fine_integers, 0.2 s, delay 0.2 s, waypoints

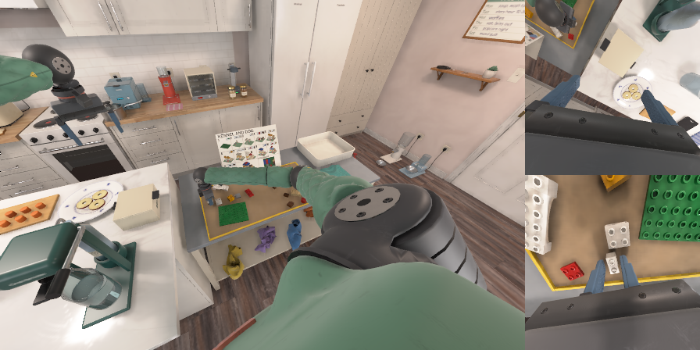R 797 -294 28, 0 0 -100, -96 27 0, 27. L 900 -36 533, 0 0 -100, 0 100 0, 110. Camera 128 -62 851, 52 -51 -69, -70 -71 1
79740,-29433,2825,18999,-24986,14,2742,89971,-3604,53266,11,-31398,-41,11000

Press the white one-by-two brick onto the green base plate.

79713,-29333,2794,19062,-25055,-91,42,89974,-3538,53286,13,-31411,-22,11000
